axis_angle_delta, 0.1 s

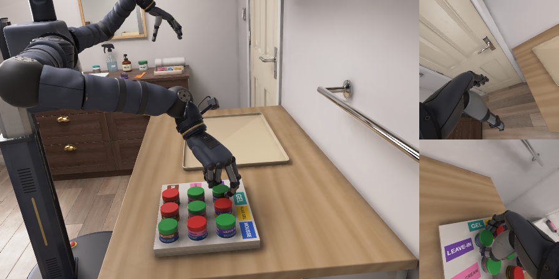R 407 -608 58, 0 0 -100, 49 -87 0, 41, tips 15 18 124, 24 75 126, 6 74 125, -11 42 56, -22 42 51. L 495 269 320, 0 0 -100, -100 0 0, 96, tips 15 12 123, 21 -106 124, 4 -106 125, -13 -107 122, -28 -104 102. Base. Camera 183 -1261 467, 28 88 -38, 95 -32 -6

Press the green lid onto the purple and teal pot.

right position: 0.0 0.0 0.0; gripper: 5.0; thumb: 0.0 -0.5 0.0; index: 0.0 0.5 0.0; middle: 0.0 0.5 0.0; ring: 0.1 -0.3 0.5; little: 0.0 -0.1 0.3
base: 0.0 0.0 0.0
